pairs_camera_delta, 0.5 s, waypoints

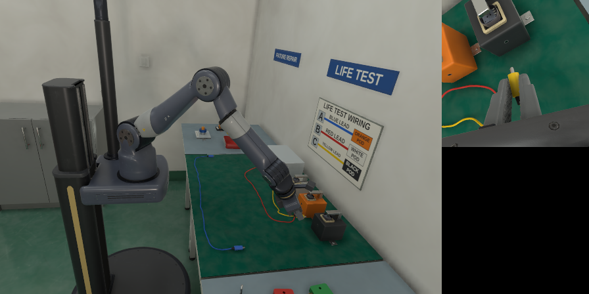R 279 240 915, 49 73 48, 1 55 -83, 12. Base. Camera 665, 8 -91 -40

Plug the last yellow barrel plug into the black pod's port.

position x=+34 y=+0 z=-3 rotation rx=-8.7 ry=-6.0 rz=-8.5 grip=-12 | base forward=+0 left=+0 turn_left=+0.0
